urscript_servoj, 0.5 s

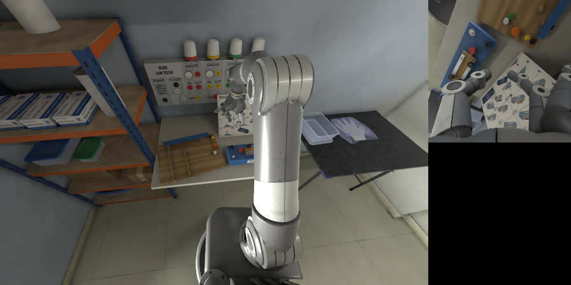R joints -12 29 -8 91 -15 70 -58, 639 58 1084, 0 -1 -100, 75 66 0, 33, tips 0 -29 176, 30 125 157, 0 27 178, -30 124 158. Torso joints 821. Base. Camera 15 158 1683, 61 1 -79, 2 -100 0
servoj([-0.2079, 0.5116, -0.1431, 1.5917, -0.2646, 1.2299, -1.0163])
rq_move(200)
set_thumb([0.000, -0.029, 0.176])
set_index([0.030, 0.125, 0.157])
set_middle([0.000, 0.027, 0.178])
set_ring([-0.030, 0.124, 0.158])
set_torso([0.821])
set_base([0.000, 0.000, 0.0000])

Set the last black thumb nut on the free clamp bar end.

servoj([-0.1868, 0.6270, 0.0165, 1.4256, -0.3700, 1.2852, -1.6474])
set_ring([-0.030, 0.125, 0.157])
set_base([0.000, 0.000, -0.0001])
